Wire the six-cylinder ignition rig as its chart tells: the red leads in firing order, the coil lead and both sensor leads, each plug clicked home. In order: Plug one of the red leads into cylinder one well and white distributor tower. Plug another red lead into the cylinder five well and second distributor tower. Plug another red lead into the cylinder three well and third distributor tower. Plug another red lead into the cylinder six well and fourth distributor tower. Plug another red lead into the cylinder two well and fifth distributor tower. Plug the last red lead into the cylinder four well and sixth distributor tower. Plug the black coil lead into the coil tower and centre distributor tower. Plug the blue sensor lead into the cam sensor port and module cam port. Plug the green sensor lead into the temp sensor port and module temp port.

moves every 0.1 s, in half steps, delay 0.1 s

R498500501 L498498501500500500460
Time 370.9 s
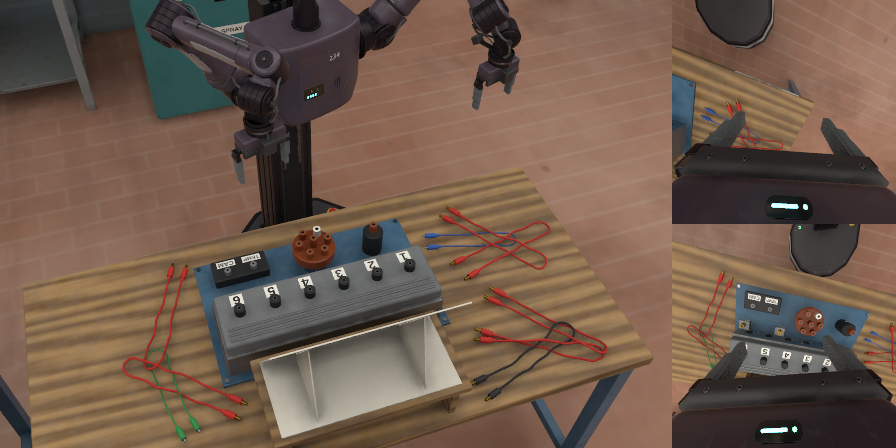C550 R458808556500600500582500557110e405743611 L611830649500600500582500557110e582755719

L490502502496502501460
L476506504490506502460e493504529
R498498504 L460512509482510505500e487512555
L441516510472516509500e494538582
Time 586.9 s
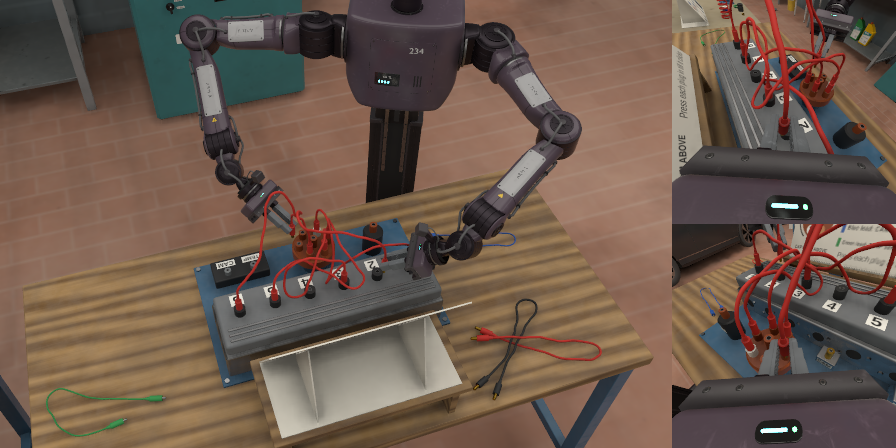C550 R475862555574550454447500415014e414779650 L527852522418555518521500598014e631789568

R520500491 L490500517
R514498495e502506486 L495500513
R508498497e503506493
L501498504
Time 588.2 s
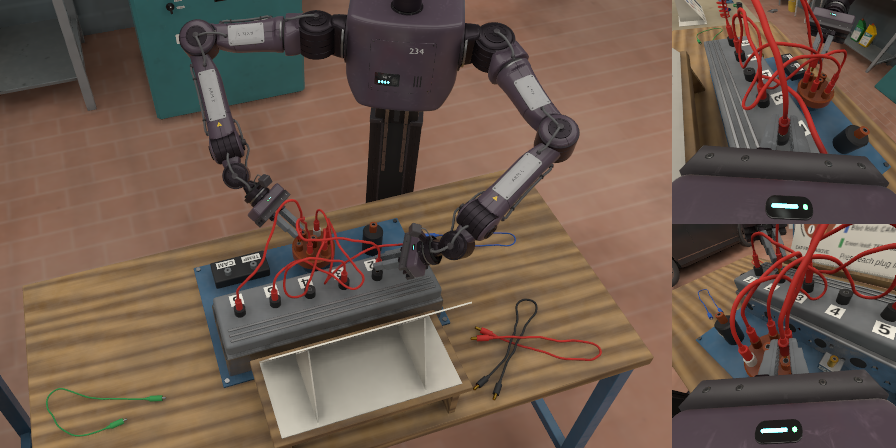C550 R478863554573550454447500415014e414779647 L525856524418554518521500598014e630792568

L502526503
L502526503500500500500
L502528503
L502524503
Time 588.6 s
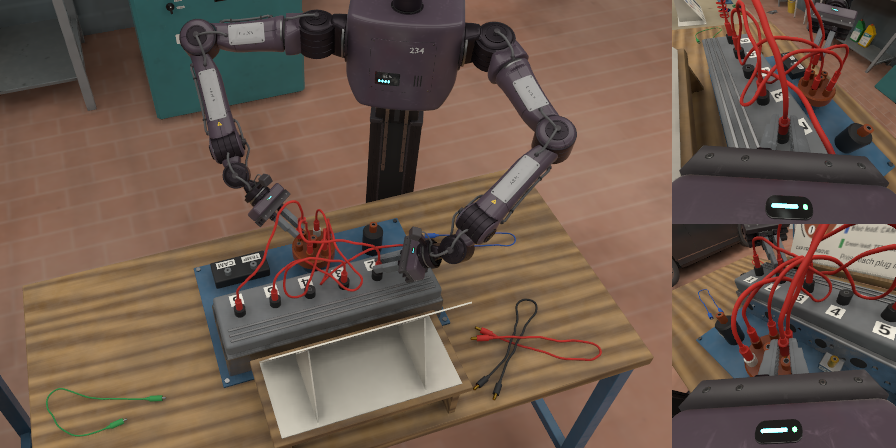C550 R478862554573550454447499415014e414779647 L525859524417553518521500598014e629794568

hold
L502514503
L502508503
L502502503
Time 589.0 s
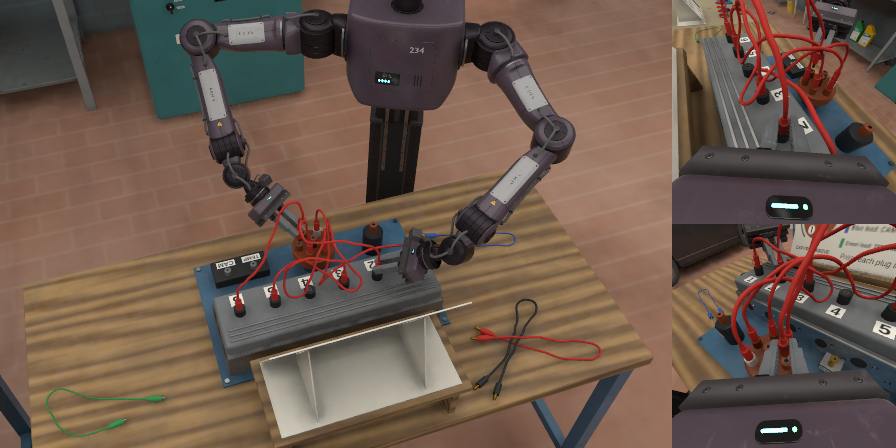C550 R478863554574550454447500415014e414780647 L525859524417553518521500598014e629793568

L502496503
hold
hold
L502498503
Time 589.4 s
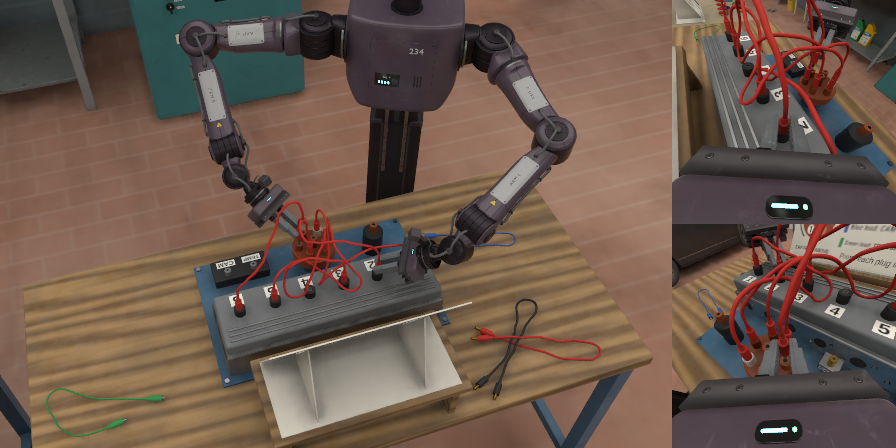C550 R478863554573550454447500415014e414780647 L525859524418554518521500598014e630793568

L502502503
R502498503
hold
hold
R501504502
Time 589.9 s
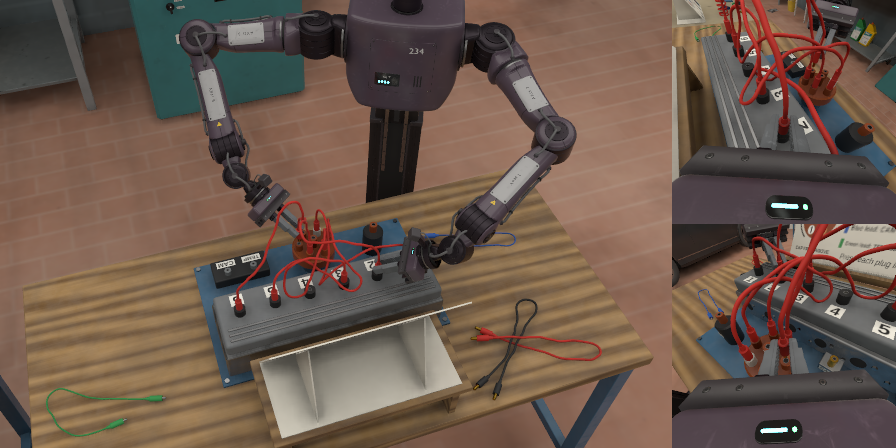C550 R478863554573550454447500415014e414779647 L525859524418554518521500598014e630793568

R501508502
R502510503
R502510503
hold
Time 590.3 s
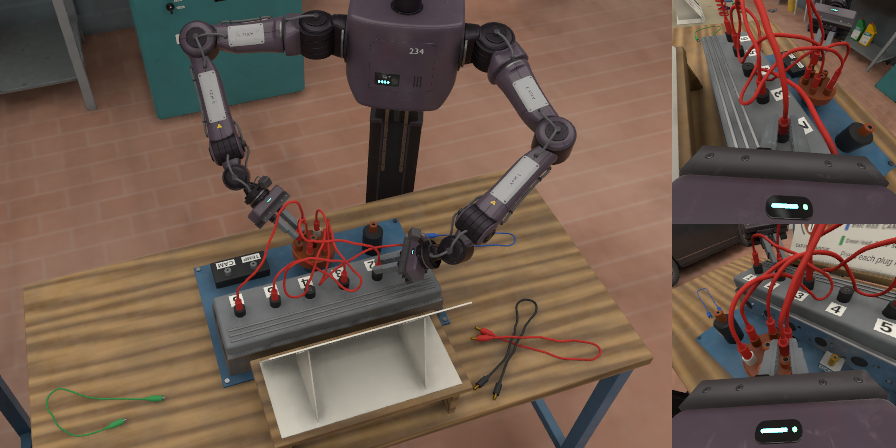C550 R478865554574550454447500415014e414780646 L525859524418554518521500598014e630793568

R503500500
hold
hold
L502498503
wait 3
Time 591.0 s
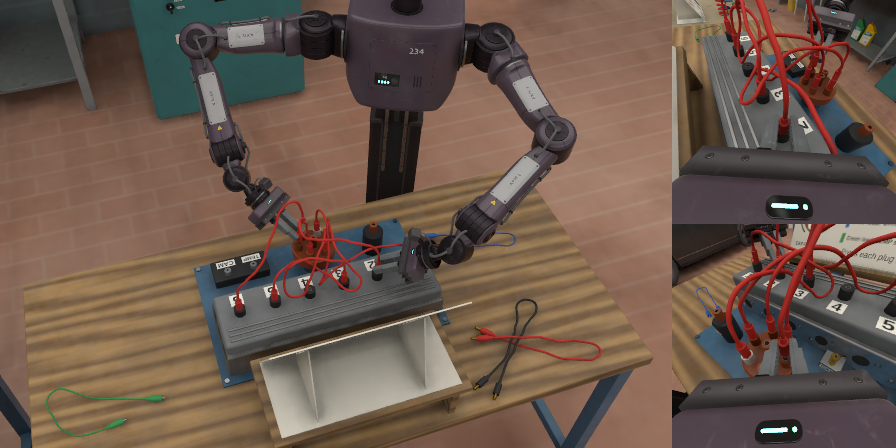C550 R478865554574550454447500415014e414780646 L525859524418554518521500598014e630793568

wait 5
R501498504 L502498503500500500515
R500498503502502499500 L502498503500500500509
R500502503
R501508502
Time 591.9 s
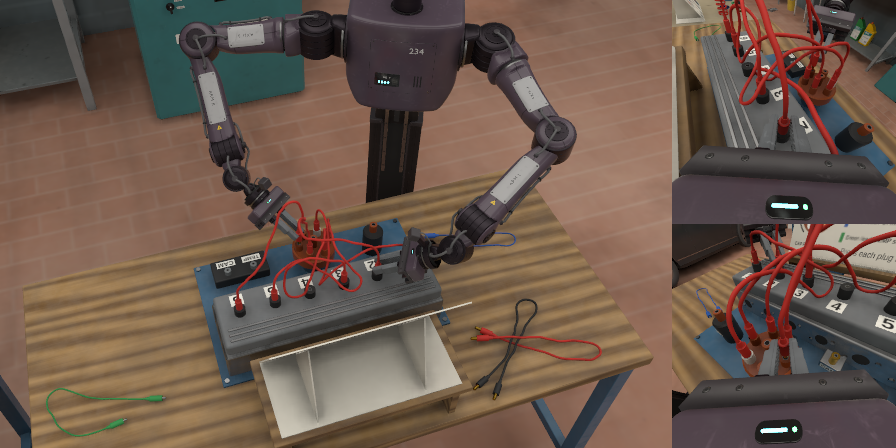C550 R477866554573550454446501416014e414780646 L525859524418554518521499598023e630793568

R501514502 L506496501
R501520502 L510494498
R501528502 L520484493
R501536502 L529472489
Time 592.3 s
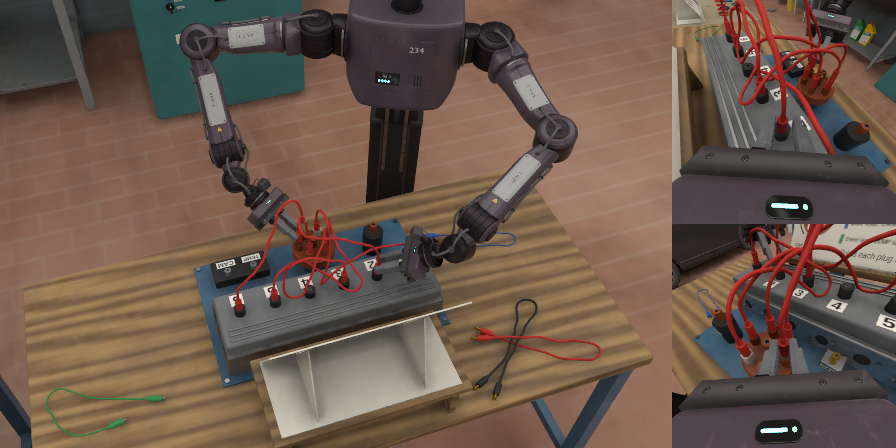C550 R477866554575547453447500415014e414781644 L527857524418554518521500598023e631792569

R501542502 L536458485
R503546500 L537446479
L533430477500500500500
L528420478499500498500
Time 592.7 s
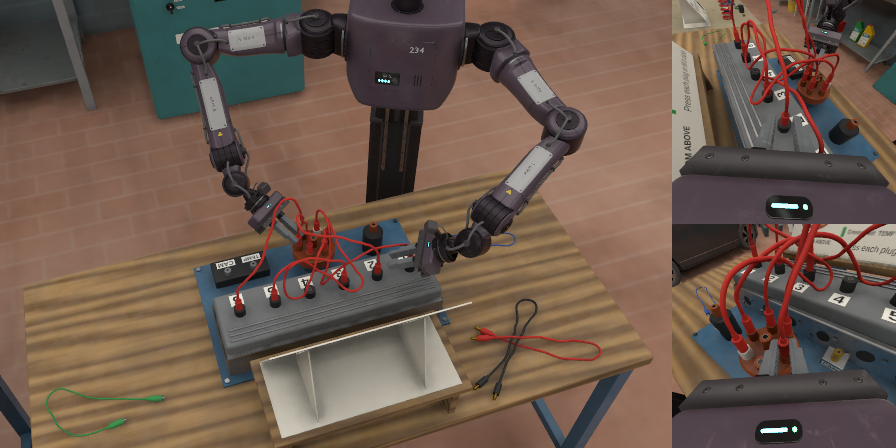C550 R477870554574548453447500415014e414782642 L536843519418554517521500598023e636786570

R501516502 L523414481499500496500
R501510502 L519412485498502494500
R503502500 L513410491499502491500
R503498500 L507410500498502487500
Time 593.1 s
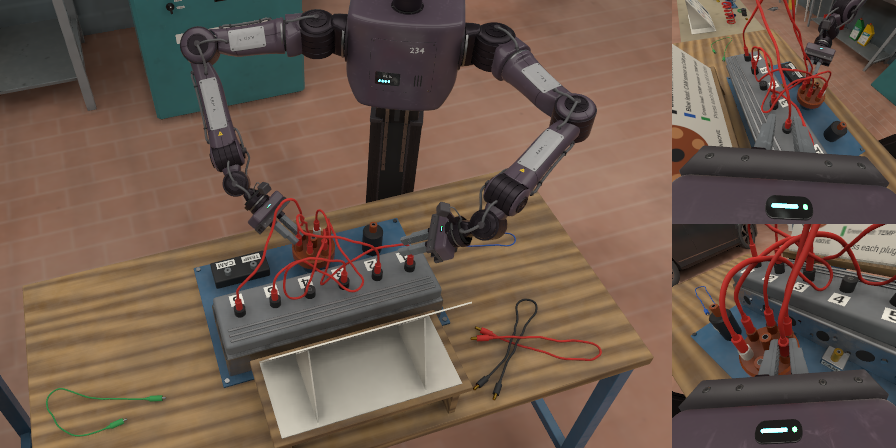C550 R477870554574549454447501416014e414781643 L539826516421558517521500598023e637775570

R503496500 L507410510496504481500
L507412517494504475500
R501500502 L508422519492504471500
R501502502 L508436519492504471500
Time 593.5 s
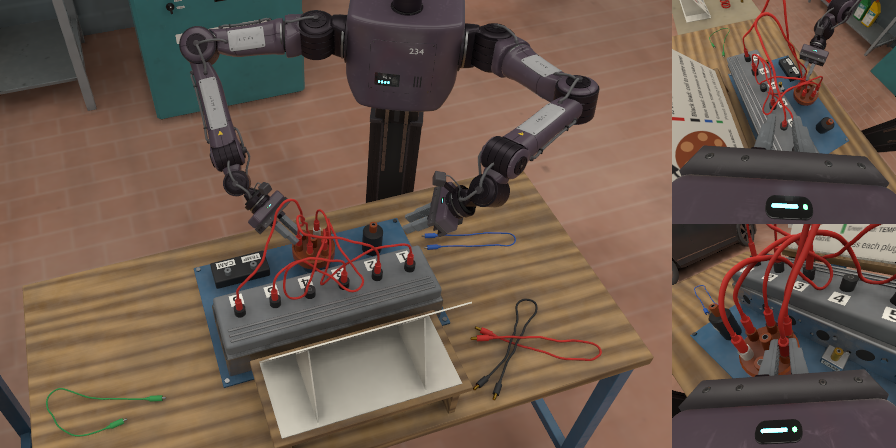C550 R477870554574549454446501416014e414781643 L541805519435574516524500597023e634759570

R501504502 L508454514494504477500
L507472510497502485500
L505488504
hold
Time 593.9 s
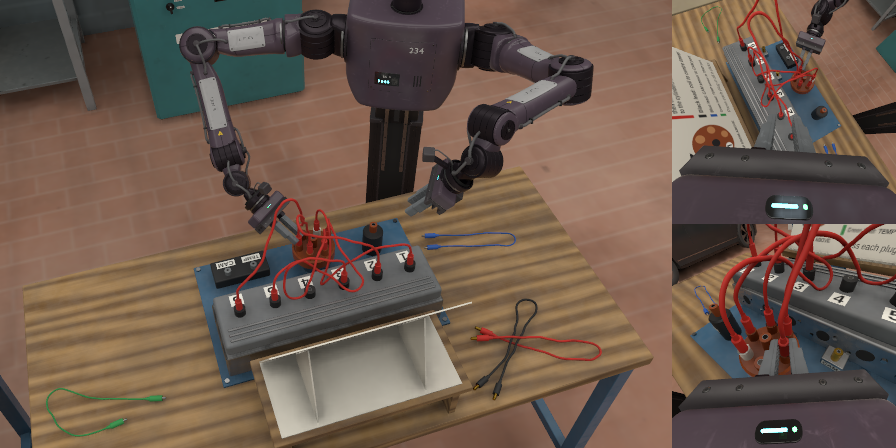C550 R477870554574549453446500416014e414781643 L541800520442580515525500597023e629751571

hold
hold
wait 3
L500500503500502500500
hold
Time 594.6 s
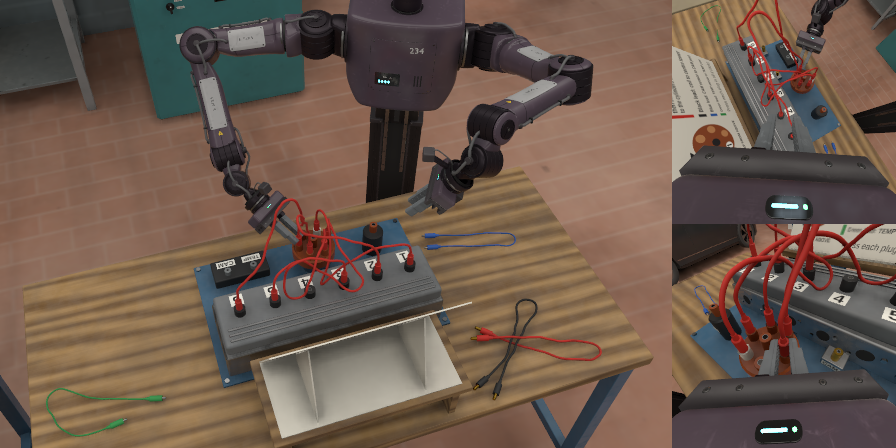C550 R477870554574549453446500416014e414781643 L541800520442580515526500597023e629751570

hold
hold
R501498502500500500500
hold
hold
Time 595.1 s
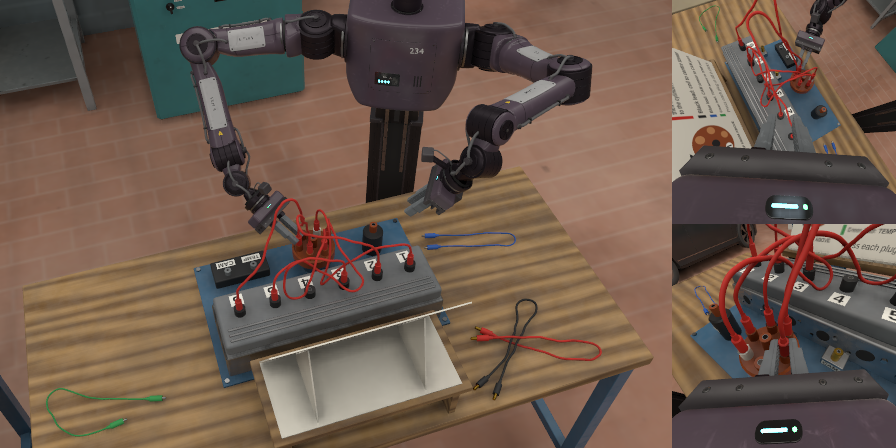C550 R477870554574549454447501415014e414781643 L541800520442580516526500597023e628751570

hold
R503498500500500500514 L508504501504492499500
R503498500500500500509 L514512500510484500500
L522522497519476499500
